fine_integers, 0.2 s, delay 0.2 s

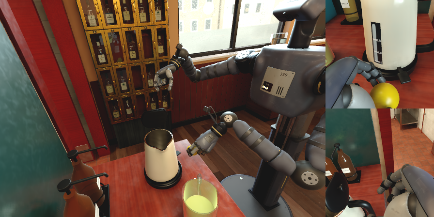R 582 -210 1248, 25 65 -72, 93 -36 0, 25, tips 15 19 125, 15 74 126, 6 44 74, -10 40 66, -21 39 60. L 509 -37 974, 29 -42 -86, -87 -50 -5, 42, tips 15 -17 124, 23 -73 125, 6 -75 125, -10 -41 58, -22 -41 53. Camera 794 462 1517, -25 -84 -47, -94 32 -7
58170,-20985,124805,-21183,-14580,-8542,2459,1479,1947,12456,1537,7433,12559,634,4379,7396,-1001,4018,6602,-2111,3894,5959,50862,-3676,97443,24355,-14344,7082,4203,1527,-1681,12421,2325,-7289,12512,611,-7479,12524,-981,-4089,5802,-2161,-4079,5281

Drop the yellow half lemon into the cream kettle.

58160,-20980,124796,-21185,-14578,-8540,2465,1466,1961,12457,1545,7451,12577,633,4318,7352,-1005,4025,6596,-2086,3883,5963,50898,-3282,98207,24376,-14326,6987,2729,1597,-2772,12271,2281,-6752,12418,590,-6887,12391,-975,-4207,5638,-2163,-4172,5125
